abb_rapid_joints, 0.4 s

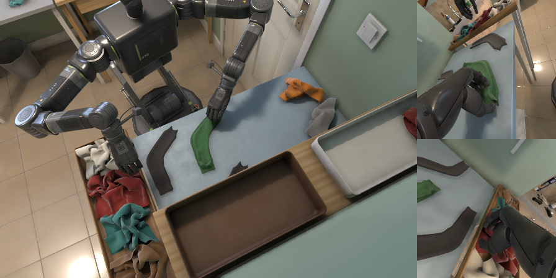R joints 91 72 -63 121 -114 88 -123, 478 -332 132, 0 0 -100, 98 -21 0, 30, tips 15 24 124, 21 69 125, 4 70 125, -12 70 121, -28 72 109. L joints 100 46 -97 113 94 -42 -9, 458 60 29, 3 -8 -100, -31 95 -8, 44, tips 15 -17 124, 21 -77 125, 4 -76 125, -13 -77 121, -28 -79 109. Torso joints 191. Base. Camera 902 -295 1043, -33 23 -92, 62 78 -3
T_ROB_R: MoveAbsJ [90.5,72.4,-63.4,121.2,-114.0,88.1,-122.8], vmax, fine, tool0;
T_ROB_R: g_MoveTo 30.3;
T_ROB_R: Set_thumb [15.1,24.0,124.0];
T_ROB_R: Set_index [20.7,68.8,125.1];
T_ROB_R: Set_middle [4.2,69.6,125.4];
T_ROB_R: Set_ring [-12.4,70.2,121.3];
T_ROB_R: Set_little [-27.7,72.1,109.0];
T_ROB_L: MoveAbsJ [100.2,46.4,-97.2,112.5,94.3,-42.4,-8.6], vmax, fine, tool0;
T_ROB_L: g_MoveTo 44.0;
T_ROB_L: Set_thumb [14.7,-17.4,124.2];
T_ROB_L: Set_index [21.3,-76.5,125.4];
T_ROB_L: Set_middle [3.8,-76.3,125.2];
T_ROB_L: Set_ring [-12.5,-77.1,121.2];
T_ROB_L: Set_little [-27.6,-78.5,109.4];
Set_torso [191.3];
Set_base [0.0,0.0,0.0];

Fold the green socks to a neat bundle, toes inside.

T_ROB_R: MoveAbsJ [90.7,72.4,-63.3,121.2,-113.9,88.2,-122.8], vmax, fine, tool0;
T_ROB_R: g_MoveTo 30.0;
T_ROB_R: Set_thumb [15.3,23.9,124.0];
T_ROB_R: Set_index [20.8,68.8,125.1];
T_ROB_R: Set_middle [4.2,69.5,125.5];
T_ROB_R: Set_little [-27.6,72.3,109.0];
T_ROB_L: MoveAbsJ [100.0,46.6,-99.2,112.6,93.8,-39.8,-9.1], vmax, fine, tool0;
T_ROB_L: g_MoveTo 44.3;
T_ROB_L: Set_thumb [14.9,-17.1,124.2];
T_ROB_L: Set_index [21.2,-76.6,125.3];
T_ROB_L: Set_middle [3.8,-76.3,125.1];
T_ROB_L: Set_ring [-12.5,-77.3,121.2];
T_ROB_L: Set_little [-27.6,-78.7,109.4];
Set_torso [190.3];
Set_base [0.2,0.1,0.0];
